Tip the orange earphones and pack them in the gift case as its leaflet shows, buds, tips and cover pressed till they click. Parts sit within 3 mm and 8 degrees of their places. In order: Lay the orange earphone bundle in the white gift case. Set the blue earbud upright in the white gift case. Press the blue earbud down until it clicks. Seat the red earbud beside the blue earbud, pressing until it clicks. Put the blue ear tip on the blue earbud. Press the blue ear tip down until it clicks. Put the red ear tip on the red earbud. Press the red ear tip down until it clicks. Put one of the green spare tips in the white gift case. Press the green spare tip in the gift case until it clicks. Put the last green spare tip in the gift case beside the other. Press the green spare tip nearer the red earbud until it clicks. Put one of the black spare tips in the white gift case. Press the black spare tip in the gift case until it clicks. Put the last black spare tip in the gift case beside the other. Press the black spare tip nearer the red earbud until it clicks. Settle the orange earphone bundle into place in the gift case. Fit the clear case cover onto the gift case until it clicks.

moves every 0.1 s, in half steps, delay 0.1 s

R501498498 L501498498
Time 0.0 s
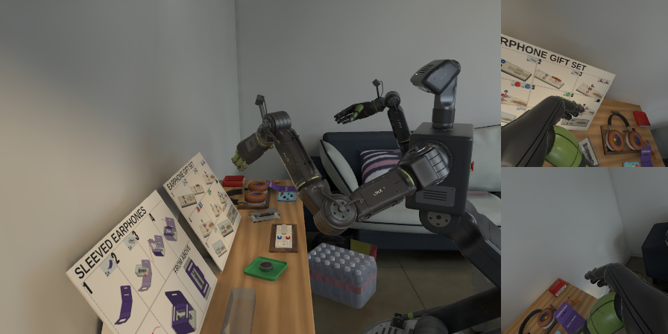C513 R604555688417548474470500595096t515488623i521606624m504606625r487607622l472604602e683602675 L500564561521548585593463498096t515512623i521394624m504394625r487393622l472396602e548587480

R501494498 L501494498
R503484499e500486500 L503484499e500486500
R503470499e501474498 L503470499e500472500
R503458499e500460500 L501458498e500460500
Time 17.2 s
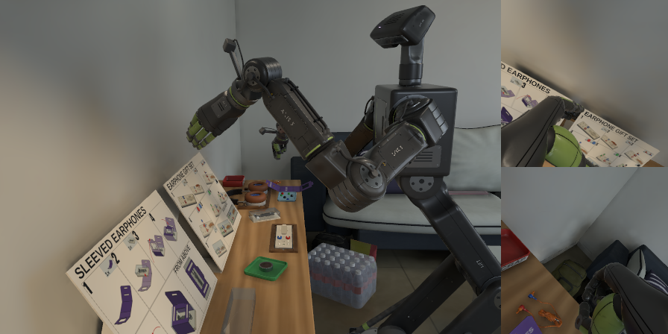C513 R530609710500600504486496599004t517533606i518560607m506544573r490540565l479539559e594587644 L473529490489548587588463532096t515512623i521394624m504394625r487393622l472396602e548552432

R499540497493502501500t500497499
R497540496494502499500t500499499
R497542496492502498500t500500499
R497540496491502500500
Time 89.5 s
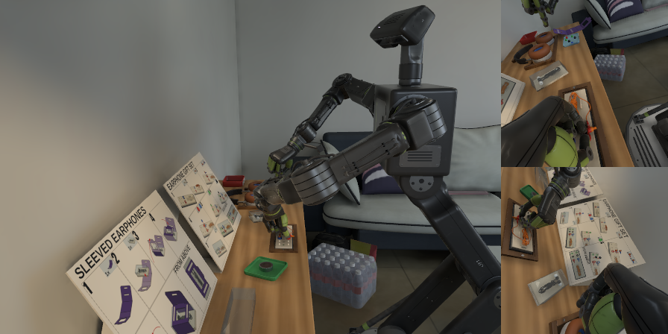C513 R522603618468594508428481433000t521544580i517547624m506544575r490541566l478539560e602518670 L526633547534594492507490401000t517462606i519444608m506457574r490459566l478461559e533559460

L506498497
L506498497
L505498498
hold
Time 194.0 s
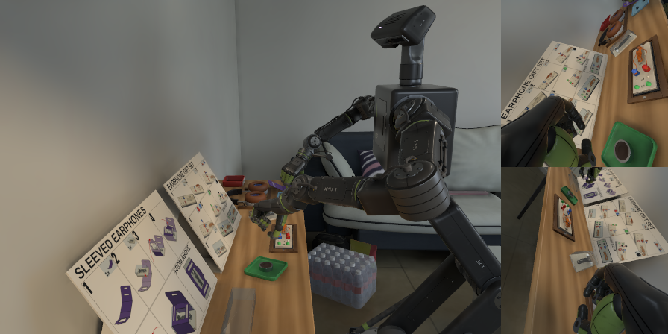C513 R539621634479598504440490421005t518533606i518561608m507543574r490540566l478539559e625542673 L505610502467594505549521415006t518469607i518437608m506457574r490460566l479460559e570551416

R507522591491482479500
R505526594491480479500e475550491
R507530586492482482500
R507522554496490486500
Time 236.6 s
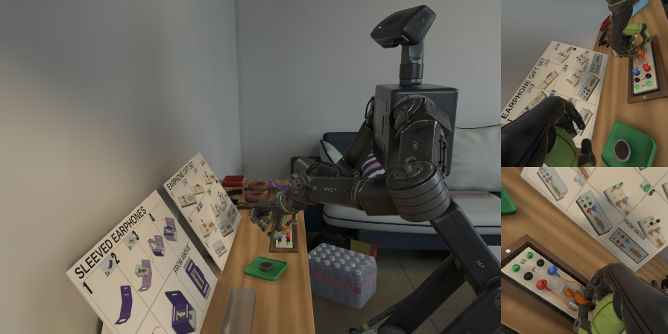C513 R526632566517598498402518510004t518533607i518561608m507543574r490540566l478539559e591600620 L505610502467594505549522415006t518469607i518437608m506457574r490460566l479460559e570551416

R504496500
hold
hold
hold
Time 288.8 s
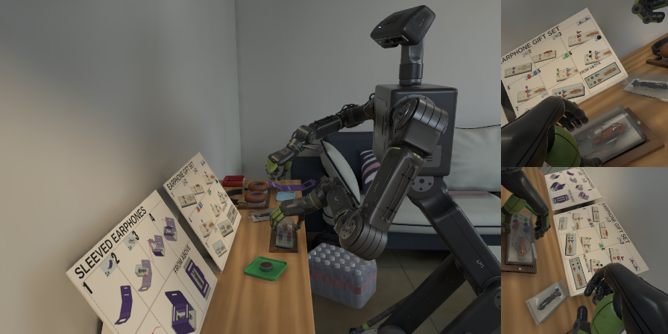C513 R521603609468595504429479433008t518531606i518563608m506544574r490540566l479539560e611550671 L524627555473594523595529490055t516492624i520422625m504422625r488422621l472418609e562596464

L498500499499500493500
L498500499501500494500
L499498497500500496500
L499500497498500495500e490494501
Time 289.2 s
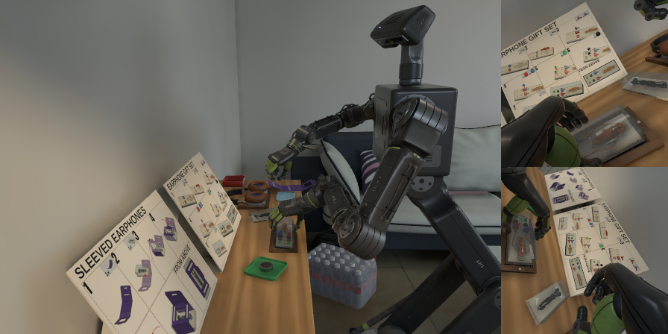C513 R521603609468595504429479433008t518531606i518563608m506544574r490540566l479539560e611550671 L524627555478595523596525490055t516492624i520422625m504422625r488422621l472418609e561595464

L498500499499500493500
L498500499499500493500
L499500497498500495500
L499500497500500496500
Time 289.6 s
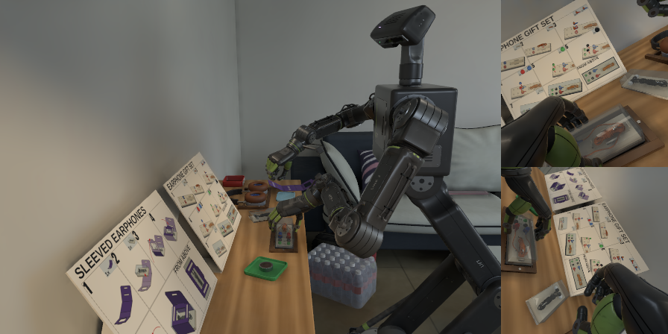C513 R521603609468595504429479433008t518531606i518563608m506544574r490540566l479539560e611550671 L523628555483596522598519490055t516492624i520422625m504422625r488422621l472418609e559594465

L499500497500500496500
L499500497500500496500
hold
L501500498499500497500
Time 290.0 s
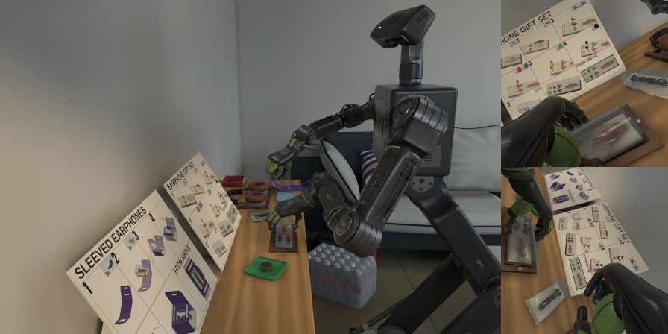C513 R521603609468595504429479433008t518531606i518563608m506544574r490540566l479539560e611550671 L523628555487597522598516490055t516492624i520422625m504422625r488422621l472418609e559594465

L501500498
L501500498499500497500
L501500498
hold
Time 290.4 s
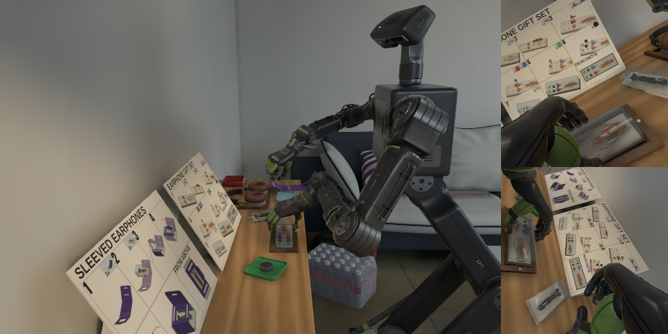C513 R521603609468595504429479433008t518531606i518563608m506544574r490540566l479539560e611550671 L523628555489597521598514490055t516492624i520422625m504422625r488422621l472418609e558594465

L501502498
Lt502477498l500501500
hold
hold
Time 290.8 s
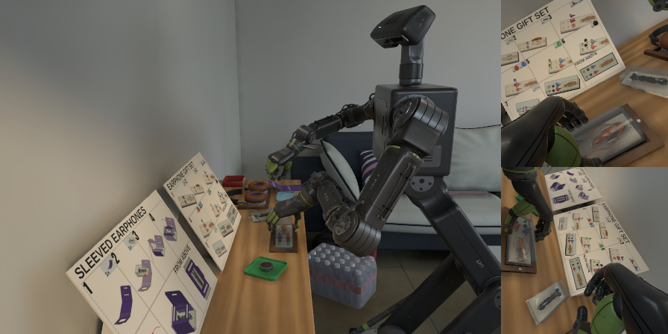C513 R521603609468595504429479433008t518531606i518563608m506544574r490540566l479539560e611550671 L523628555489597521599514490055t516492624i520422625m504422625r488422621l472419609e558594465

L503496499
L504492497
L504486497503498504500
L502480496504498505500
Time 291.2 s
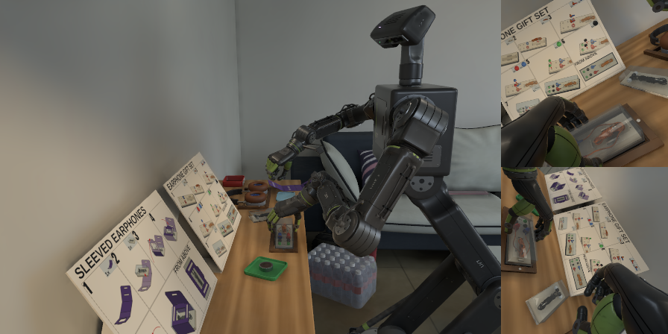C513 R521603609468595504429479433008t518531606i518563608m506544574r490540566l479539560e611550671 L523628555489597521598514489055t516492624i520422625m504422625r488422621l472419609e559594465

L504478493508500507500
L505478491514500508500
L504480489521498507500
L503478486524498506500
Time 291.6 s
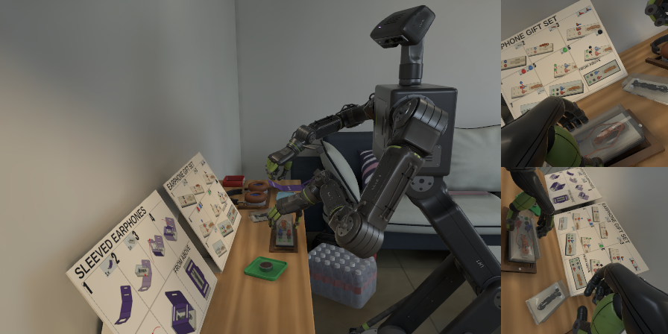C513 R521603609468595504429479433008t518531606i518563608m506544574r490540566l479539560e611550671 L523623554484594529598519491055t517492625i520422625m504422625r488422621l472419609e561594460

L502480483523500504500e512490457
L500482484523500499500
L501484487520500497500
L501488489514500499500t500477498i500513498l500501500
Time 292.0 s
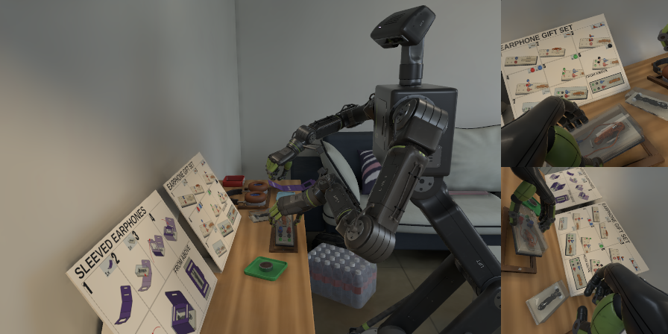C513 R521603609468595504429479433008t518531606i518563608m506544574r490540566l479539560e611550671 L523620552482588544598522496055t517492625i520422625m504422625r488422621l472419609e564592452

L500490491512500500500
L502494492509500500500
hold
hold
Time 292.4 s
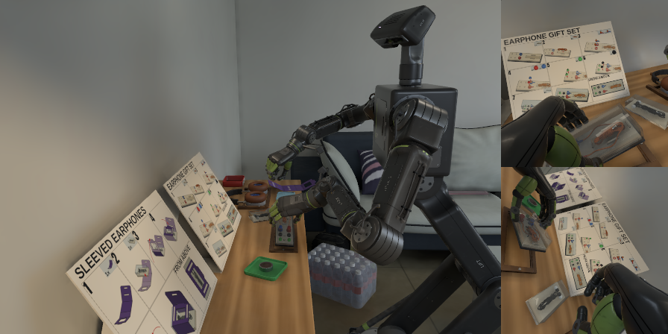C513 R521603609468595504429479433008t518531606i518563608m506544574r490540566l479539560e611550671 L523618551483584551598521497055t517492625i521422625m504422625r488422621l472420609e566591449

L501496498
hold
L501496498
L500496496503500499500
L500494496505500498500t499477497l500501500
L501494494507500499500
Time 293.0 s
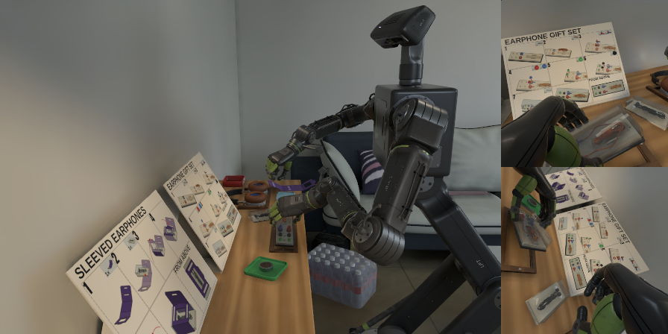C513 R521603609468595504429479433008t518531606i518563608m506544574r490540566l479539560e611550671 L523618550483584552598521498055t517492625i521422625m504422625r488422621l472420609e566591448

L503494495
L503496495503500499500
hold
L501498498
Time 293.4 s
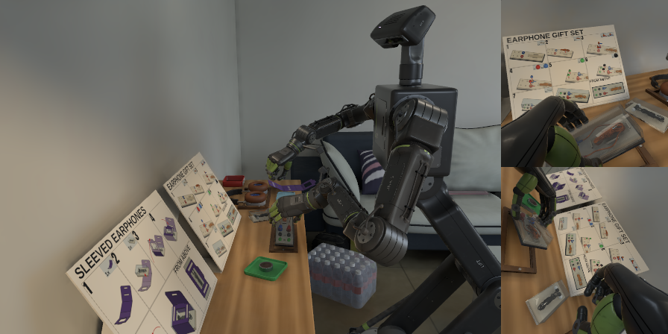C513 R521603609468595504429479433008t518531606i518563608m506544574r490540566l479539560e611550671 L523617550483582555598521498055t516492624i521422625m504422625r488422621l472421609e567591447

hold
hold
L502496496504500500500
L501494494
L501494494506500501500
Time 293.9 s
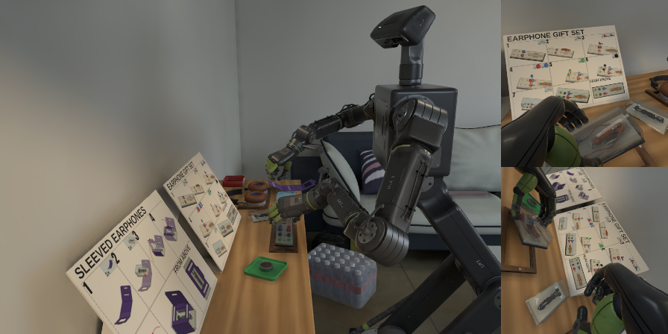C513 R521603609468595504429479433008t518531606i518563608m506544574r490540566l479539560e611550671 L523617549484581556598521499055t516492624i521422625m504422625r488422621l472421609e567590446

L501494494507500499500
hold
hold
hold
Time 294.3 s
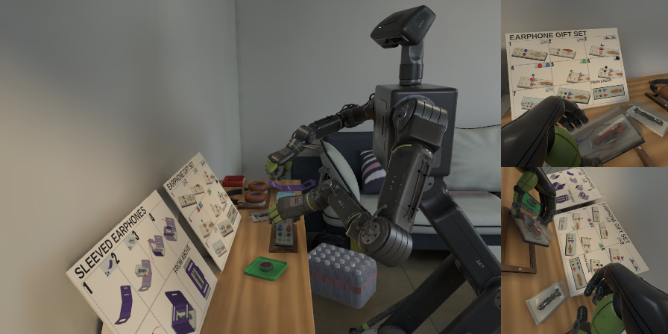C513 R521603609468595504429479433008t518531606i518563608m506544574r490540566l479539560e611550671 L523616549484580558598520499055t516492624i521422625m504422625r488422621l472421609e568590445

hold
L502496496502500501500
L503494495504500500500
L501494494507500499500
hold
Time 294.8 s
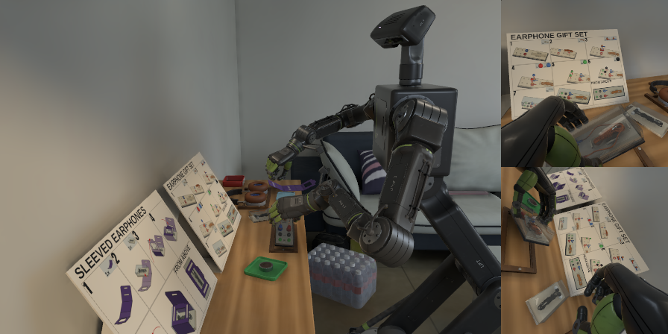C513 R521603609468595504429479433008t518531606i518563608m506544574r490540566l479539560e611550671 L523616549484578561598520500055t516492624i521422625m504422625r488422621l472421609e569590444

L500496496503500499500t501477497l501501500
hold
hold
hold
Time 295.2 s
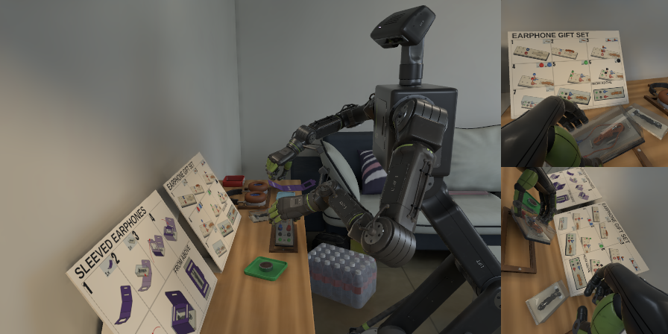C513 R521603609468595504429479433008t518531606i518563608m506544574r490540566l479539560e611550671 L523616548484577562598520500055t516492624i521422625m504422625r488422621l473421609e569589443

L502496496504500502500
L503496495506500501500
L501496494505500498500
L501496494505500498500
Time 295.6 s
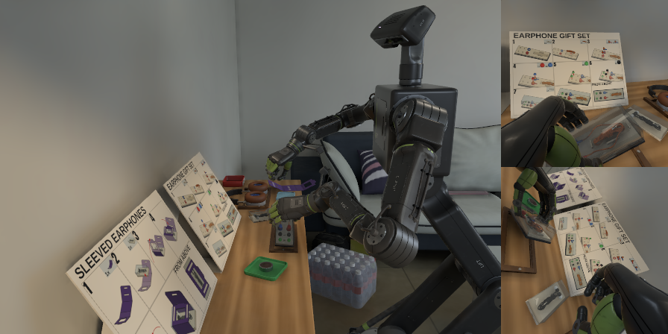C513 R521603609468595504429479433008t518531606i518563608m506544574r490540566l479539560e611550671 L523615548484575564598520501055t516492624i521422625m504422625r488422621l473421609e570589442

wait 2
L501496498
Lt501477498l499501500
L501496498500502500500
L499498497503504495500
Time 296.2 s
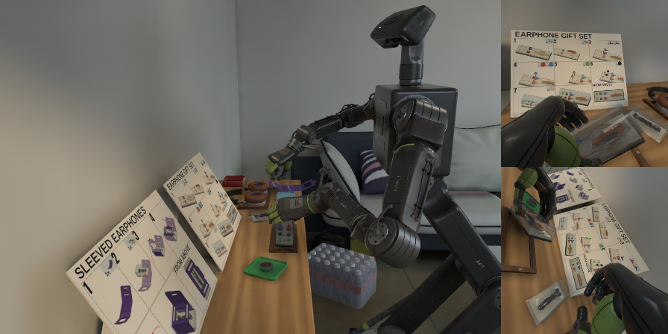C513 R521603609468595504429479433008t518531606i518563608m506544574r490540566l479539560e611550671 L523615547485574565598519501055t516492624i521422625m504422625r488422621l472421609e571589441

L497498496505506491500
L498496495504504493500
L500494496504500497500
L502496496504500500500
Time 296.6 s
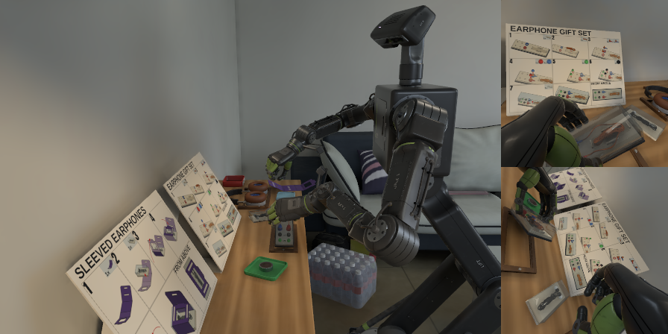C513 R521603609468595504429479433008t518531606i518563608m506544574r490540566l479539560e611550671 L522615547490573567599515498055t516492624i521422625m504422625r488422621l472421609e569587439

hold
hold
hold
L502496496503500499500
